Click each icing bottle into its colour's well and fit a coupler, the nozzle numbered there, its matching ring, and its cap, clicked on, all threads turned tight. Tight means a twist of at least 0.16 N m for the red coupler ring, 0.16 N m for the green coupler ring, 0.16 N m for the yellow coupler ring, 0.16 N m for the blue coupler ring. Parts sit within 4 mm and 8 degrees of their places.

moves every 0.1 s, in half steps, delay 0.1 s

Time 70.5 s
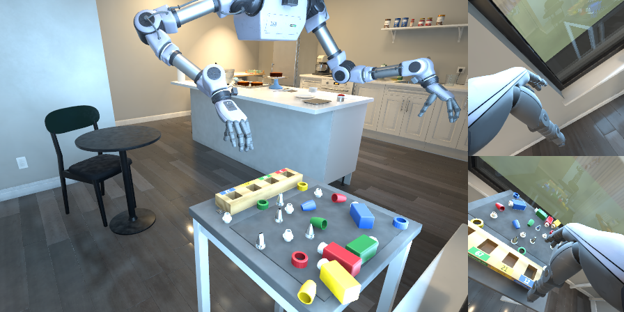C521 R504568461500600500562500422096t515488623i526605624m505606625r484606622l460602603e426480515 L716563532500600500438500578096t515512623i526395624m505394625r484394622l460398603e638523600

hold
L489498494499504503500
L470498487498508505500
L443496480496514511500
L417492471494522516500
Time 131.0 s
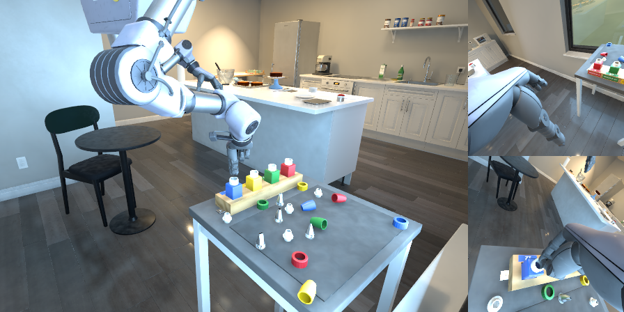C521 R501589449500600500490500600000t515544620i521549625m505544622r488543556l472540551e455509372 L472548575509595469402503482096t515512623i526395624m505394625r484394622l460398603e399532526

R542510490500506500500t503515491i499491495m500498496r500499502l500499502
R570516484500510500500t500493500i501511501m500515502r500498506l501498505
R588522480500516500500t499477503i502522502m500525504r500499507l500498505
R601524477499520498500t499474504i502522501m500525504r500500507l500499505
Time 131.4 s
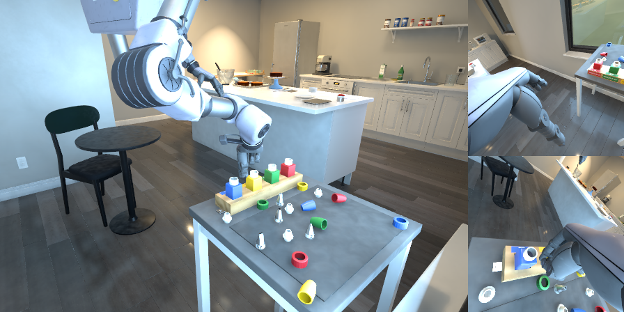C521 R514592446499600500498500600004t515539620i521559626m505557624r489541561l473538555e472509365 L472548575509595469402503482096t515512623i526395624m505394625r484394622l460398603e399532526

R603526476499522498500t499481503m500516502r500499505l500499505
R606526477502522499500i500505499m500506500
R601526477502522499500
R591528479499518498500t500500501i500499500
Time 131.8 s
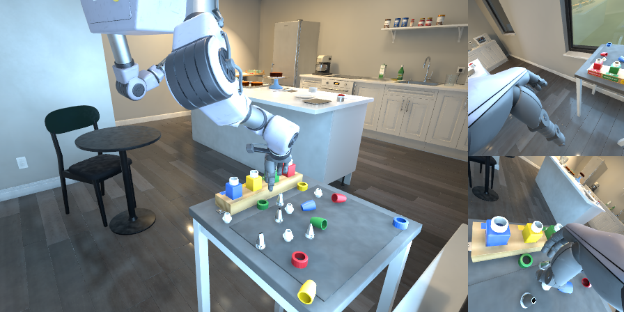C521 R536597441499600500513500599038t514520623i523573626m505573626r489540566l473537560e492507362 L472548575509595469402504482096t515512623i526395624m505394625r484394622l460398603e399532526

R571528483499512498500t501501501
R542530490499508498500m500499500
R517530494
R502520499t500501500i500499499
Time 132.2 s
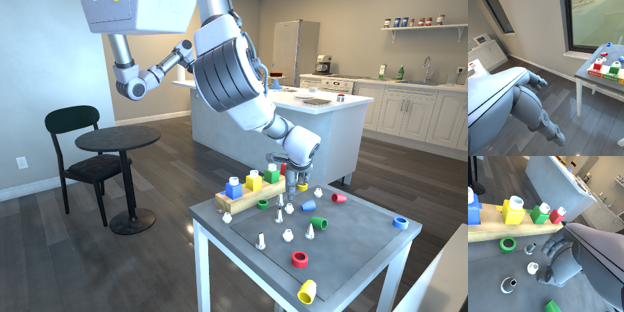C521 R546603438500600500520500598037t515521624i523573626m505572626r489540566l473537560e498509365 L472548575509595469402503482096t515512623i526395624m505394625r484394622l460398603e399532526

hold
hold
hold
R498520501
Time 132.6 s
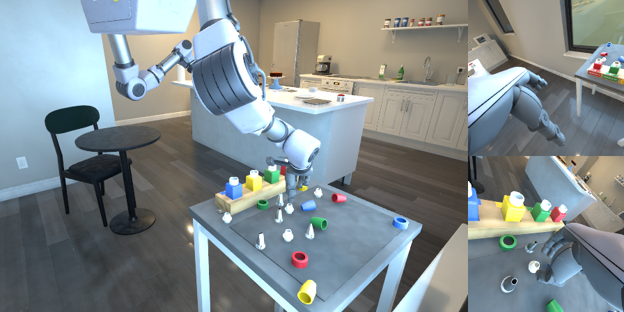C521 R546604438500600500520500598035t515522624i523572625m505572626r489540566l473537560e497510366 L472548575509595469402503482096t515512623i526395624m505394625r484394622l460398603e399532526

R500538500
R500548500
R500542500
R500526500
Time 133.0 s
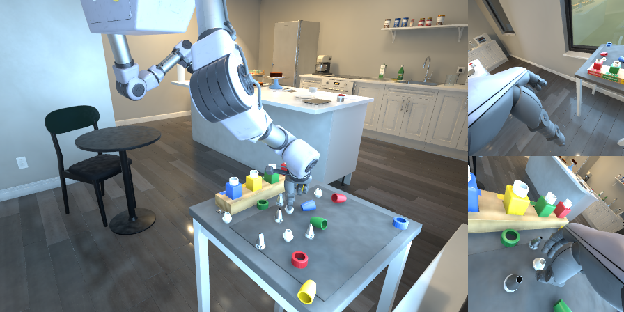C521 R546613438500600500520500598035t515522624i523572625m505572626r489540566l473537560e495515371 L472548575509595469402503482096t515512623i526395624m505394625r484394622l460398603e399532526

hold
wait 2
Rt500501500m500498499
Rt500504500i500496500m500494499
Rm500495500
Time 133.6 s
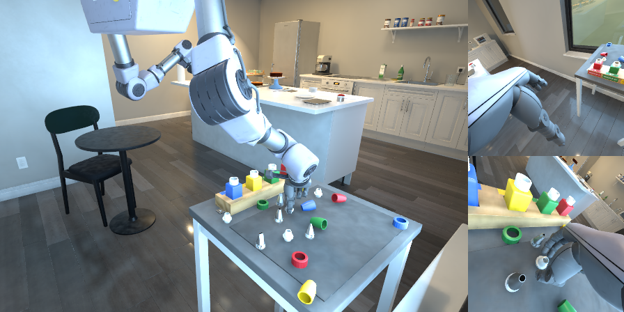C521 R546614438500600500520500598035t515522624i523572625m505571625r489540566l473537560e495516372 L472548575509595469402503482096t515512623i526395624m505394625r484394622l460398603e399532526

Rt500504500m500496500
Rt500504500i500496500m500496500
Rt500504500m500495500
Rt500504500i500496500
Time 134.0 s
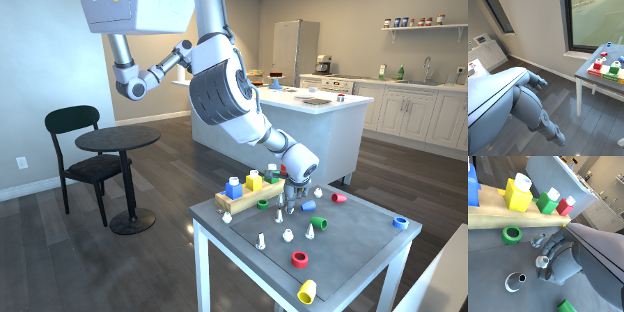C521 R546614438500600500520500598024t515527624i522567625m505565625r489540566l473537560e495516372 L472548575509595469402503482096t515512623i526395624m505394625r484394622l460398603e399532526

Rt500504500i500496500m500495500
Rt500504500m500495500
Rt500504500i500496500m500495500
Rt500499500i500496500m500501500
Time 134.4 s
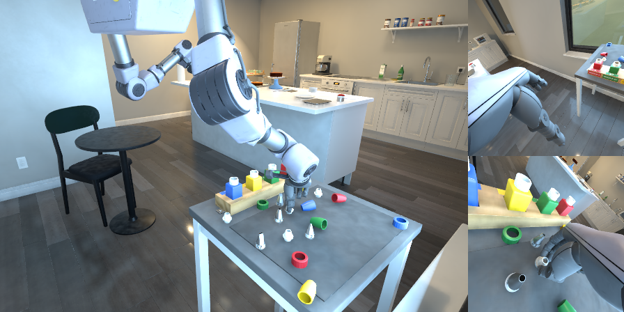C521 R546614438500600500520500598016t515531624i522562625m505560626r489540566l473537560e495516372 L472548575509595469402503482096t515512623i526395624m505394625r484394622l460398603e399532526

hold
Rt501505499i500500499m500497499l500500499
Rt501512497i500498499m500494498r500500498l500500498
R500498500t501511497r500500497l500500497
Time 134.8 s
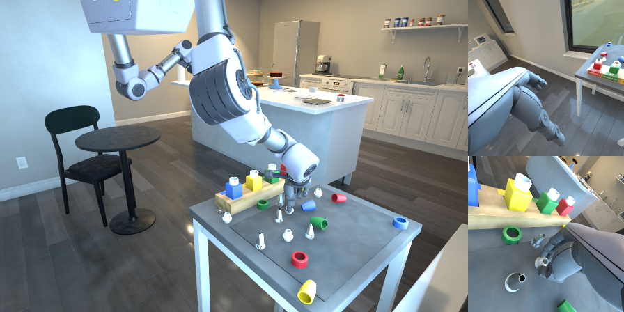C521 R546614438500600500520500598015t515530624i522561625m505560625r489540566l473537559e495516372 L472548575509595469402503482096t515512623i526395624m505394625r484394622l460398603e399532526

R500484500t501510497i500496499
R502468504m500494498r500500497l500500498
R503460516t500510498i500495499r500500497l500500498
R505456535t500510497l500500498
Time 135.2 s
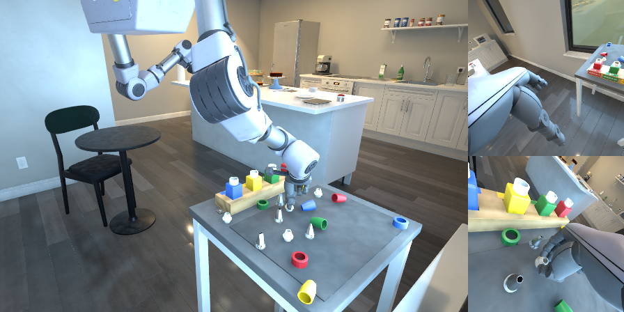C521 R546610439500600500520500598013t515532624i522561625m505559626r489540562l473537556e496514369 L472548575509595469402504482096t515512623i526395624m505394625r484394622l460398603e399532526

R509454559t500511497r500500497l500500498
R513454578m500493497l500500498
R514454590t501511497i500495498r500501497l500501498
R514456595l500501498
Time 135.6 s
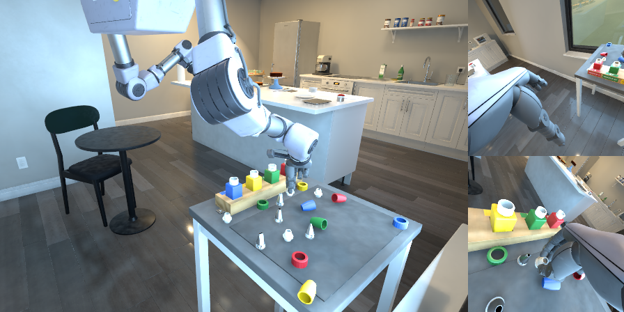C521 R548600452500600500520500598013t515532624i522561625m505559626r489540559l473538554e495519376 L472548575509595469402503482096t515512623i526395624m505394625r484394622l460398603e399532526

R514458595t501512497r500501498l500501498
R514458595r500501499
R516456598r500501499l500501499
R515458596t501513496r500501499
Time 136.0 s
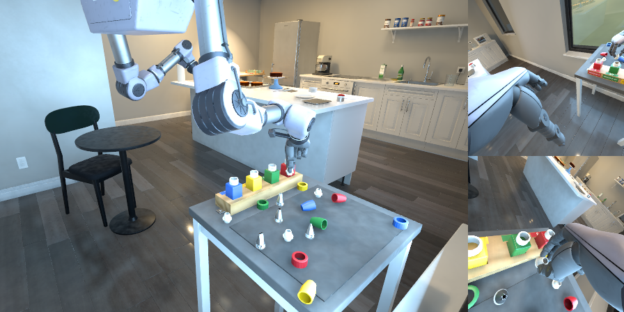C521 R551591472500600500520500598013t515532624i522561625m505559626r488541557l473539552e494529393 L472548575509595469402503482096t515512623i526395624m505394625r484394622l460398603e399532526

R512466586
R510476570m500492497r500501499l500501499
R508492547i500494498m500492496
R504508523t501513496
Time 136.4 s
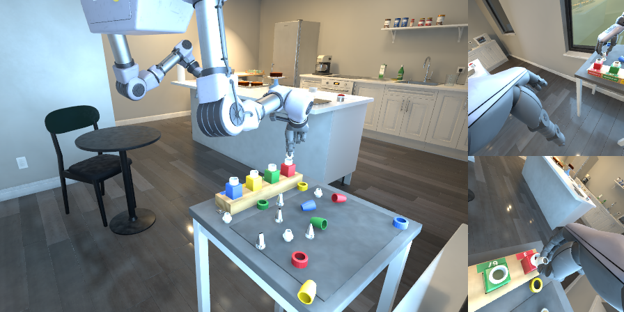C521 R554584489500600500520500598013t515532624i522561625m505559626r488543556l472540551e494535410 L472548575509595470402503482096t515512623i526395624m505394625r484394622l460398603e399532526

R501512506
hold
hold
hold
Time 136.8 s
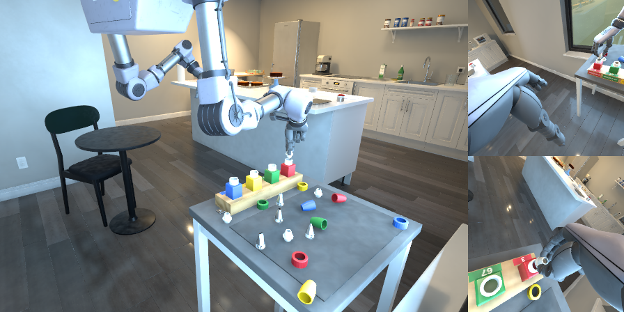C521 R554586491500600500520500598013t515532624i522561625m505559625r488543555l472540550e493535411 L472548575509595469402503482096t515512623i526395624m505394625r484394622l460398603e399532526

R501508502498500501500
R500516504494500501500
R500518504
R501516502
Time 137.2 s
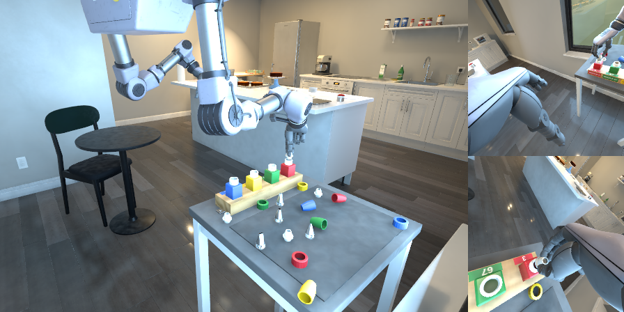C521 R554588491500600497520503598013t515532624i522561625m505559625r488543555l472540550e493536414 L472548575509595469402503482096t515512623i526395624m505394625r484394622l460398603e399532526

R502514499
R500512500
R498508501
R500506500
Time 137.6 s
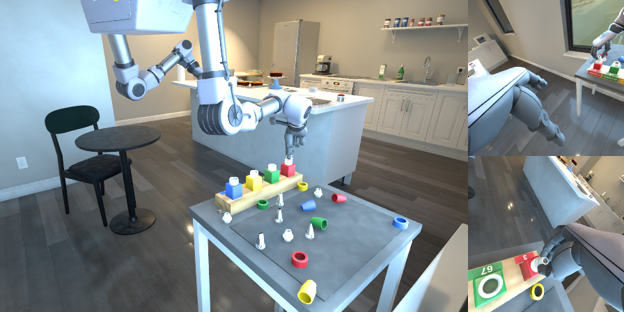C521 R554591491500600497520503598013t515532624i522561625m505559625r488543555l472540550e493536414 L472548575509595469402503482096t515512623i526395624m505394625r484394622l460398603e399532526

R500504500
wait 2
Rt500511497i500496499m500494498
Rt500504499i500499500m500498499
R500500500t500499500i500501500m500501500
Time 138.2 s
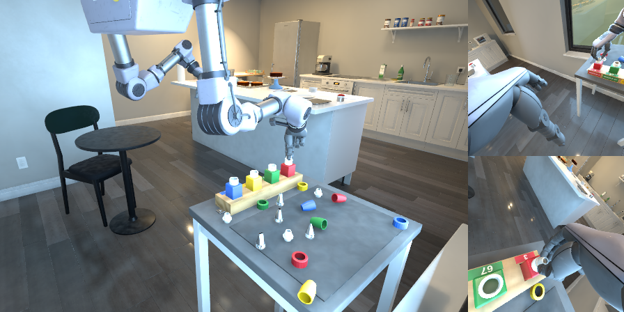C521 R554591491500600497520503598013t515532625i522561625m505559625r488543555l472540550e493536414 L472548575509595469402503482096t515512623i526395624m505394625r484394622l460398603e399532526

hold
Rt500499500i500501500m500501500
Rt500499500i500501500m500501500
Rt500497500i500503500m500503500
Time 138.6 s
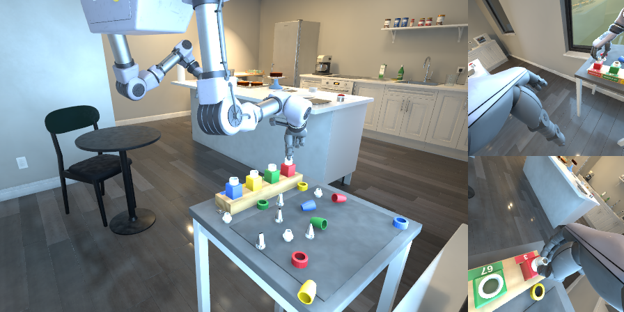C521 R554591491500600497520503598017t515530625i522563625m505560625r488543555l472540550e493536414 L472548575509595469402503482096t515512623i526395624m505394625r484394622l460398603e399532526

Rt500493500i501507500m500510500r500499503l500499503
Rt500492500i501510501m500514500r500499505l500499504
Rm500512500r500499506l500499504
Ri500503500m500504500r500499505l500499505
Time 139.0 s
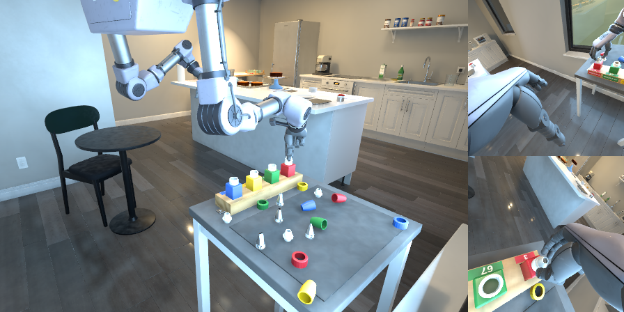C521 R554591491500600497520503598035t515522625i523572626m505573625r488542560l473539554e493536414 L472548575509595469402503482096t515512623i526395624m505394625r484394622l460398603e399532526

Rm500499500r500499505l500499504
Rr500499504l500499504
Rr500499503
R500498500
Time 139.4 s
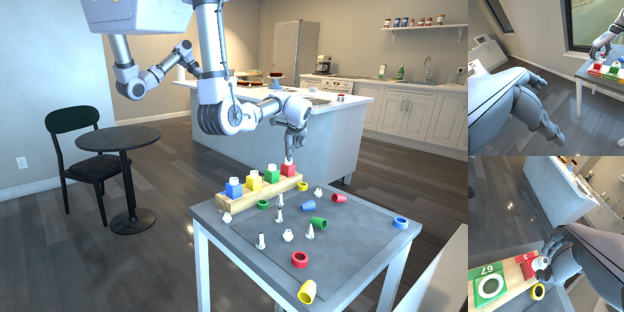C521 R554591491500600497520503598036t515521625i523572625m505572625r489540565l473538559e493536414 L472548575509595469402503482096t515512623i526395624m505394625r484394622l460398603e399532526

R500484500
R501472497
R510468489
R521474478500502500500
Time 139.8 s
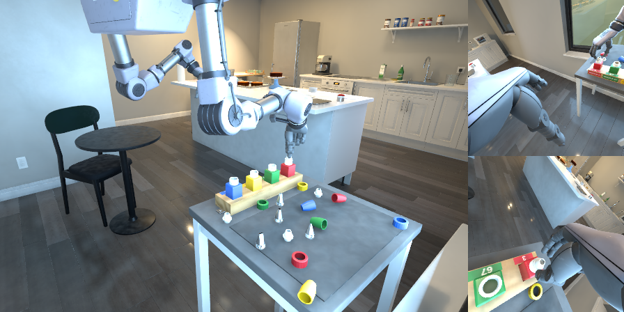C521 R555587490500600497520503598036t515521625i523572625m505572625r489540566l473538559e494535412 L472548575509595469402503482096t515512623i526395624m505394625r484394622l460398603e399532526

R537482459500506500500
R549490443501508502500
R555498436502510499500
R553506437502510499500
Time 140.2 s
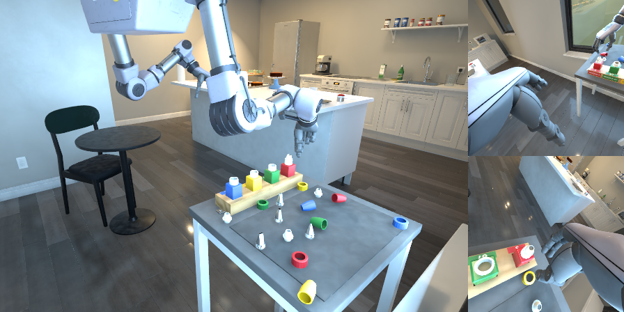C521 R564584480500600498525502597036t515521625i523572625m505572625r489540566l473538559e504530400 L472548575509595469402504482096t515512623i526395624m505394625r484394622l460398603e399532526

R543516445502510499500
R540524453502510499500
R533534461502508499500
R528544465502508499500
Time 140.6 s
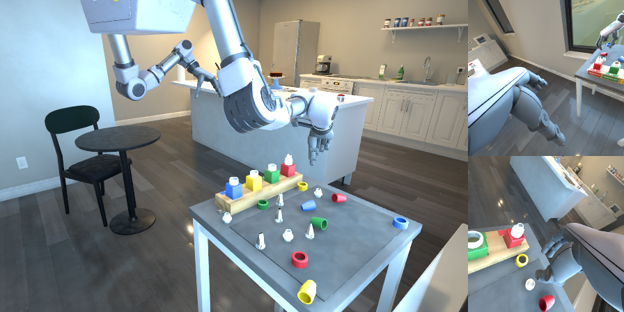C521 R573589470500600499532501595036t515521625i523572625m505572625r489540566l473538559e510525391 L472548575509595469402504482096t515512623i526395624m505394625r484394622l460398603e399532526

R524556470502508499500
R523566472502508499500
R516558482
R506542493
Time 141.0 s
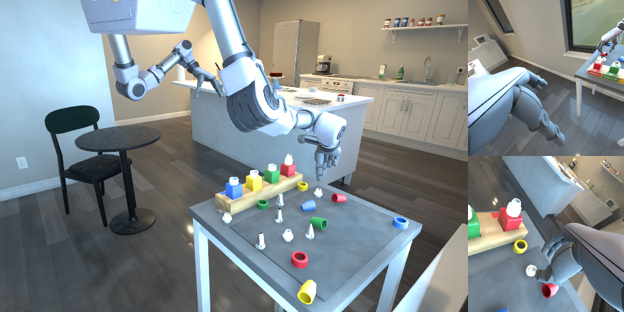C521 R577601464499600500536500593036t515521625i523572625m505572625r489540566l473538559e511526393 L472548575509595469402503482096t515512623i526395624m505394625r484394622l460398603e399532526

R500522500499502498500
hold
hold
R502500499
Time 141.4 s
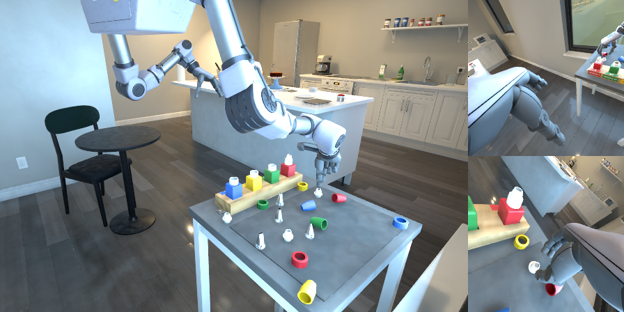C521 R577604464500600500537500593036t515521625i523572625m505572625r489540566l473538559e510527395 L472548575509595469402503482096t515512623i526395624m505394625r484394622l460398603e399532526

hold
R500504500
R500520500
R500536500
R498544501
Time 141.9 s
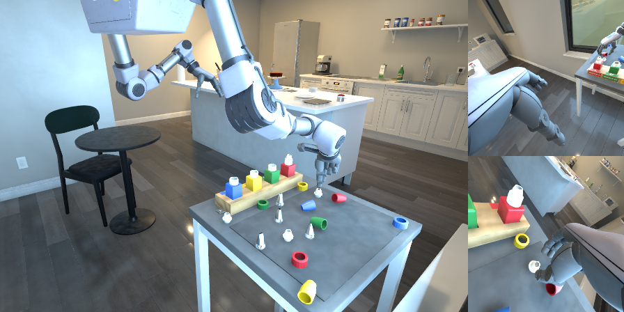C521 R577607464500600500537500593036t515521625i523572625m505572625r489540566l473538559e510528397 L472548575509595469402503482096t515512623i526395624m505394625r484394622l460398603e399532526

R500542500
R500526500
hold
hold
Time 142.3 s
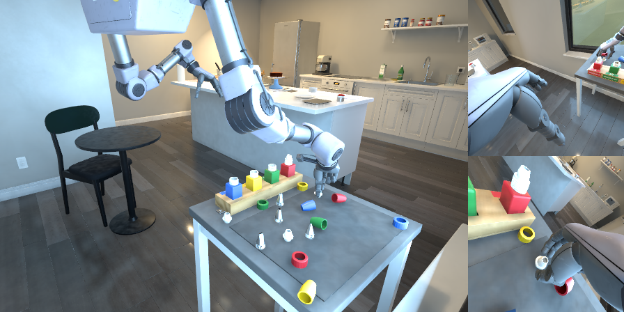C521 R577614464500600500537500593036t515521625i523572625m505572625r489540566l473538559e510529401 L472548575509595469402503482096t515512623i526395624m505394625r484394622l460398603e399532526

hold
Rt500504500i500497500m500497500
Rt500506500i500496500m500495500
Ri500496500m500495500
Rt500505500i500495500m500495500
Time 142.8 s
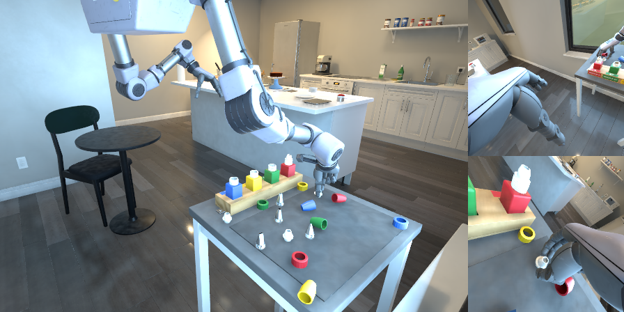C521 R577614464500600500537500593027t515526625i522568625m505568625r489540566l473538559e510529401 L472548575509595469402503482096t515512623i526395624m505394625r484394622l460398603e399532526

Rt500505500i500496500m500495500
Rt500505500i500495500m500495500
Rt500505500i500495500m500495500
Rt500505500i500495500m500495500
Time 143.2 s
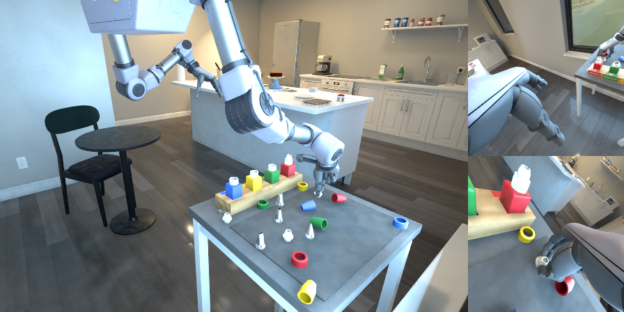C521 R577614464500600500537500593016t515531625i522563625m505562625r489540566l473538559e510529401 L472548575509595469402503482096t515512623i526395624m505394625r484394622l460398603e399532526

Rt500501500i500500499m500495500
Rt500504498i500498499m500499499
Rt501510497i500496499m500497498r500500498l500500499
Rt501513496i500495499m500497498r500500497l500500497
R500492500t501511497m500495498
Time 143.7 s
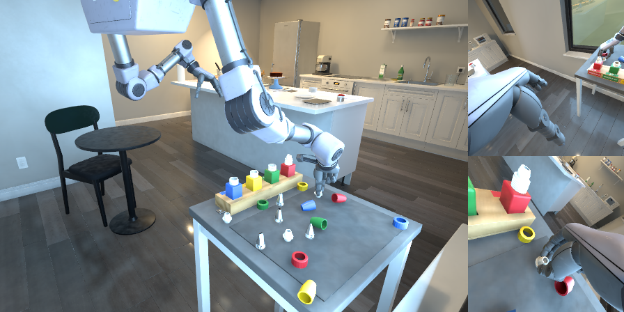C521 R577614464500600500537500593014t515533624i522562625m505561625r489540565l473538559e510529401 L472548575509595469402503482096t515512623i526395624m505394625r484394622l460398603e399532526

R500474500i500494498r500500497
R490460502r500500497l500500498
R475452509l500500498
R452452515r500500497l500500498
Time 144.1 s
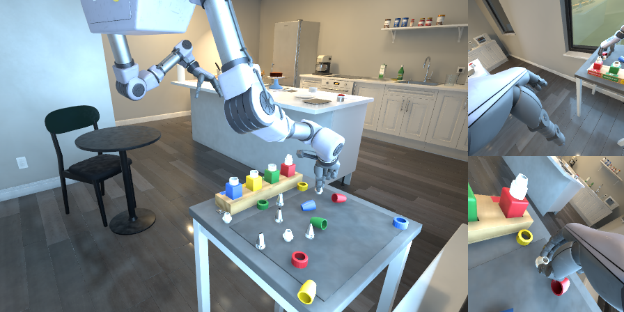C521 R576608464500600500537500593013t515533624i522562625m505561625r489540561l473538556e508528396 L472548575509595469402504482096t515512623i526395624m505394625r484394622l460398603e399532526

R431448522t502511497l500501498
R415446525501500502500t502513496i499494498m500494497r500501497l500501498
R411446527t502514496i499493498l500501498
R407446528r500501498l500501498
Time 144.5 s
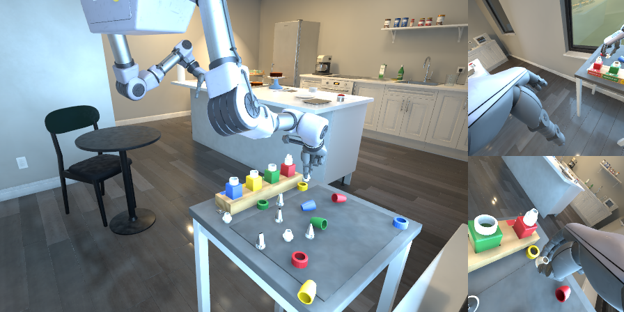C521 R561596469500600500537500593013t515533624i522562625m505560625r488541558l473539553e495529391 L472548575509595469402503482096t515512623i526395624m505394625r484394622l460398603e399532526

R408450530r500501499
R416456527r500501499l500501499
R427464524
R448480517
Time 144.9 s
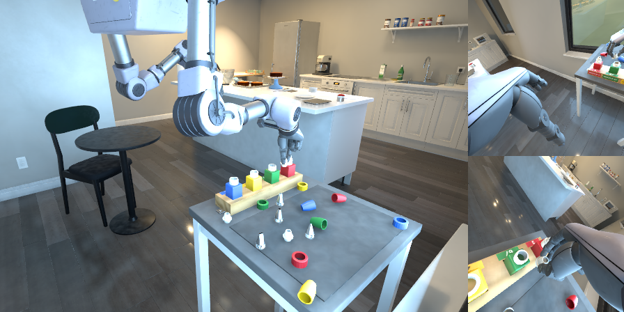C521 R542586475500600500537500593013t515534624i522562625m505561625r488542556l472540551e476530396 L472548575509595469402503482096t515512623i526395624m505394625r484394622l460398603e399532526

R467500510
R486510504
R496508502
hold
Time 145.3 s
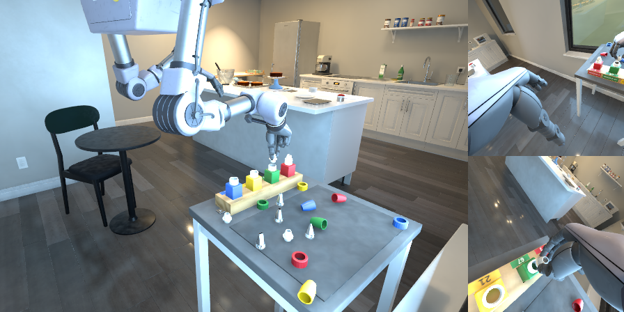C521 R536586477500600500537500593013t515534624i522562625m505561625r488542556l472540551e470531399 L472548575509595469402503482096t515512623i526395624m505394625r484394622l460398603e399532526

hold
hold
R500508500503500503500
R502518499507500506500
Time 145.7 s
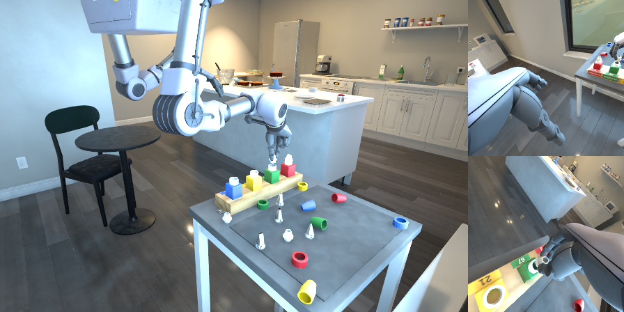C521 R536587477499600501537499593013t515534624i522562625m505561625r488542556l472540551e471531399 L472548575509595469402503482096t515512623i526395624m505394625r484394622l460398603e399532526

R501520497
R500516500
R498512501
R500512500
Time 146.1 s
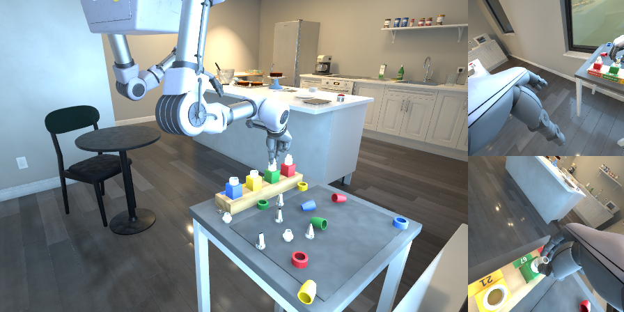C521 R536590477497600503537498593013t515534624i522562625m505561625r488542556l472540551e473531398 L472548575509595469402503482096t515512623i526395624m505394625r484394622l460398603e399532526

R502510499
R500506500
R500502500
hold
hold
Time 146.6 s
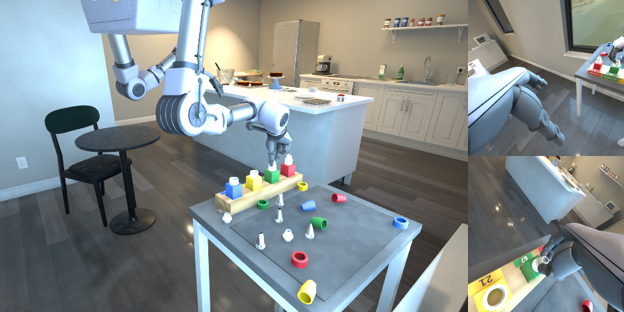C521 R536591477497600503537498593013t515534624i522562625m505561625r488542556l472540551e473531398 L472548575509595469402503482096t515512623i526395624m505394625r484394622l460398603e399532526

Rt501507498i500496499m500497499
Rt500501500i500499500m500499500
Rt500499500i500501500m500501500
hold
Rt500499500i500501500m500501500
Ri500502500m500502500
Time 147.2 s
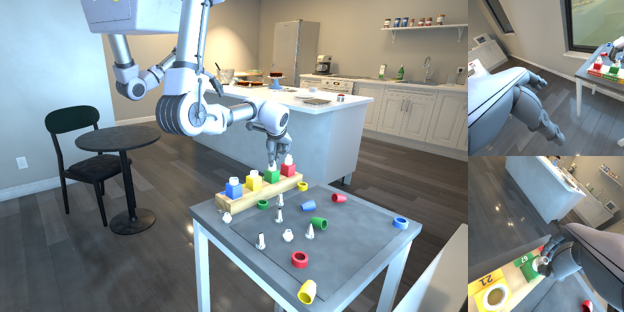C521 R536591477497600503537498593016t515531625i522563625m505562625r488542556l472540551e473531398 L472548575509595469402503482096t515512623i526395624m505394625r484394622l460398603e399532526

Rt500495500i501505500m500506500
Rt500491500i501508500m500511500r500499505l500499504
Rt500491500i501507500m500512500r500498506
Rm500506500r500498506l500499504
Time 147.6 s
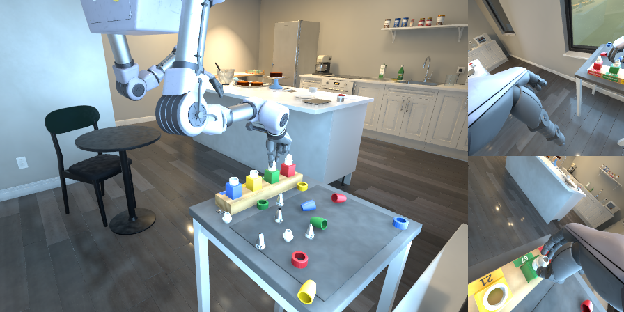C521 R536592477497600503537498593032t515524625i523571625m505572625r489541560l473539554e473531398 L472548575509595469402503482096t515512623i526395624m505394625r484394622l460398603e399532526

Ri500501500m500501500r500499505l500499504
Rm500498500r500500504l500499504
hold
hold
